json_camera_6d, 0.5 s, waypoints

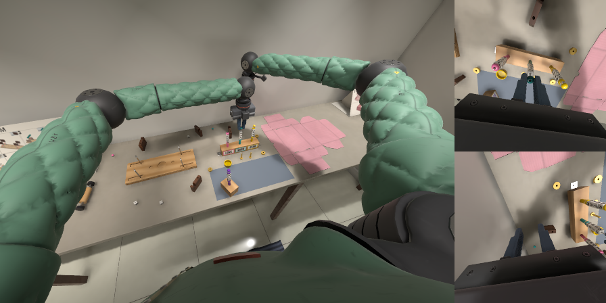R 110 -301 899, 0 65 76, 22 74 -63, 31. L 73 -129 791, 0 65 76, 95 -23 20, 14. Base. Head -17 49. Camera 694, 0 -65 -76
{"right": {"position": [0.110, -0.301, 0.899], "rotation": [0.975, -0.167, 0.145, 0.221, 0.743, -0.631], "gripper": 0.031}, "left": {"position": [0.073, -0.129, 0.791], "rotation": [-0.303, -0.722, 0.622, 0.953, -0.231, 0.197], "gripper": 0.014}, "base": [0.000, 0.000, 0.000], "head": [-0.304, 0.852]}

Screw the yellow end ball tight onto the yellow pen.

{"right": {"position": [0.110, -0.301, 0.899], "rotation": [0.975, -0.167, 0.144, 0.221, 0.743, -0.631], "gripper": 0.031}, "left": {"position": [0.073, -0.123, 0.797], "rotation": [-0.303, -0.722, 0.622, 0.953, -0.231, 0.197], "gripper": 0.009}, "base": [0.000, 0.000, 0.000], "head": [-0.303, 0.852]}
